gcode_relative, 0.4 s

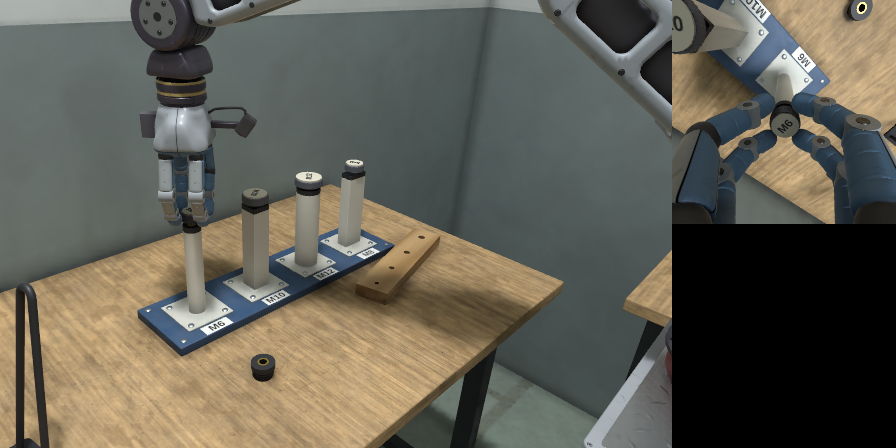R 919 326 938, -1 -1 -100, -72 70 0, 13, tips 19 -15 147, 18 15 147, -18 15 147, -18 -15 147. Base. Camera 318 695 1261, 60 -67 -44, -72 -69 6

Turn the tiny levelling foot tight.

G91 G1 X0.1 Y0.4 Z0.1 A0.4 B0.0 C30.4 S3.2
M100 (thumb) 0.0 4.8 0.1
M100 (index) 0.0 -5.0 0.2
M100 (middle) 0.0 -5.6 0.2
M100 (ring) 0.0 4.7 0.2
